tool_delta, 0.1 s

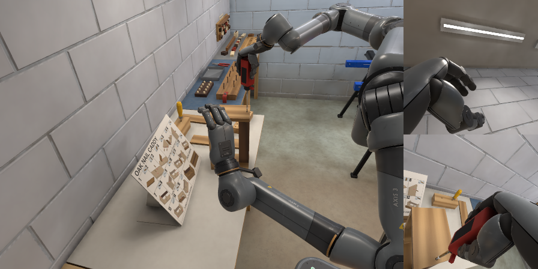R 143 416 1008, -5 100 5, -63 -7 78, 35, tips 17 20 123, 26 71 125, 6 72 124, -14 67 120. L -7 388 642, -39 -9 91, -11 99 4, 41, tips 17 -18 123, 26 -76 125, 6 -76 124, -15 -77 121. Base. Camera 892, -5 57 82, 100 8 0

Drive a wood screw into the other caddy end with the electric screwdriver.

R499501509501500500486t508551475i498471490m500481493r499494499 L500501501500500500501t500500500i500500500m500500500r500500500 B500500500
